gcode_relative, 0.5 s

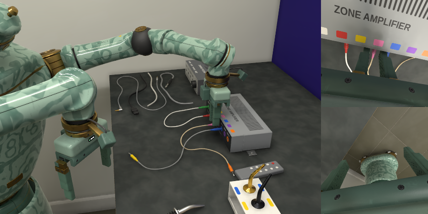R 555 -59 101, 0 0 -100, 0 -100 0, 110. L 681 368 50, 0 0 -100, 62 -78 0, 19. Camera 975 -460 574, -44 76 -48, 87 49 -3

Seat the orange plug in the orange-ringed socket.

T1 G91 G1 X0.0 Y-0.1 Z0.0
T2 G91 G1 X21.1 Y-49.2 Z15.1 A-0.2 B0.0 C-33.7 S22.4
